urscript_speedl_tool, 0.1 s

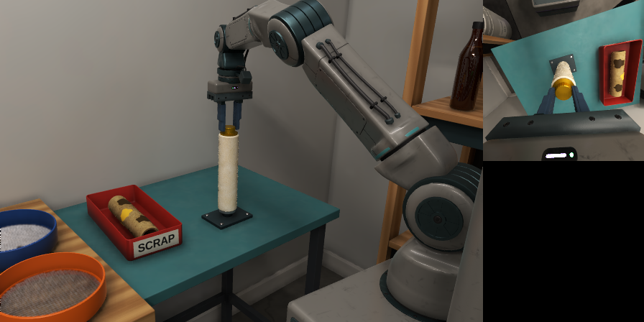R -24 326 1146, -1 100 0, -86 0 -52, 33. Camera 603, 1 35 94, 100 -3 0

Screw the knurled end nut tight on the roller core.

speedl(in_tool([0.003, 0.003, -0.005, 0.05, -0.02, 0.03]), a=5)
rq_move(124)
